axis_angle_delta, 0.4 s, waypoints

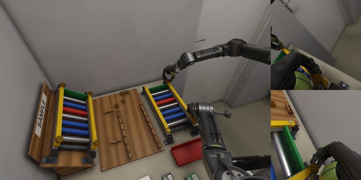R 574 -337 95, 0 0 -100, 94 -34 0, 17, tips 13 31 123, 25 64 125, 5 62 125, -10 40 59, -21 40 54. L 383 -61 93, 0 1 -100, -9 100 1, 18, tips 16 -30 124, 24 -62 125, 7 -63 124, -10 -40 60, -21 -40 54. Base. Camera 504 471 782, 26 -67 -70, -95 -31 -6

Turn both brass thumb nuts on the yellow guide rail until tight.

right position: 0.1 0.2 0.1; rotation: -0.01 0.00 -1.00 42.6; gripper: 0.3; thumb: 0.6 2.8 -1.2; index: -0.4 -1.6 -0.6; middle: 0.1 -1.3 -0.6; ring: 0.0 0.1 -0.2; little: 0.0 0.1 -0.3
left position: 0.1 0.0 0.1; rotation: -0.01 0.00 -1.00 38.0; gripper: 0.3; thumb: 0.2 -3.5 -1.6; index: -0.3 1.7 -0.7; middle: -0.2 1.7 -0.7; ring: 0.0 -0.1 -0.4; little: 0.0 -0.1 -0.3
base: 0.1 0.0 0.0
